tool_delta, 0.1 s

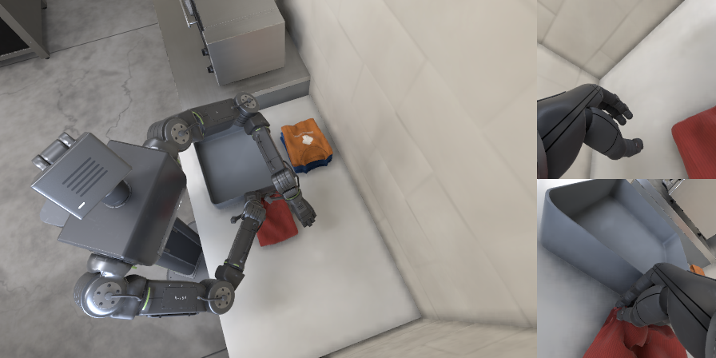R -132 1169 388, 1 100 0, -19 0 98, 0, tips 9 33 105, 17 42 105, 5 44 107, -11 39 102, -23 40 92. L 68 1077 300, 11 99 1, -56 5 83, 29, tips 13 -19 104, 18 -61 105, 3 -60 105, -11 -61 102, -23 -62 91. Base. Camera 1208, -5 92 40, 100 5 0

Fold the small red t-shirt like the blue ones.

R500500500t506521491i500489495m499492495r500502500l500502500 L500500500t500500500i500500500m500500500r500501500l500500501 B500500500
